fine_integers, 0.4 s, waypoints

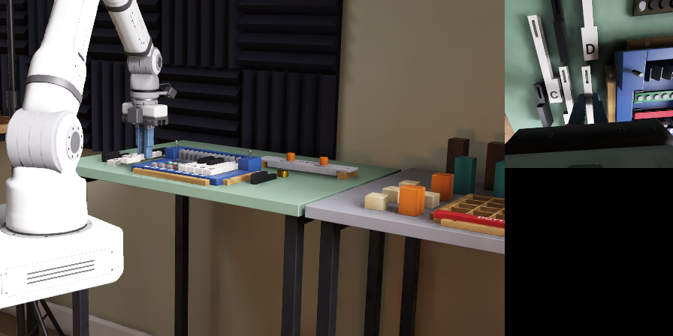R 463 289 807, 0 0 -100, 25 -97 0, 11. Base. Camera -552 -1255 1119, 65 73 -18, 75 -66 3
46349,28868,80677,-31166,-3910,25,1137,0,0,0

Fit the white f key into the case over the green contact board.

46967,26367,85684,-31168,-3908,31,801,0,0,0
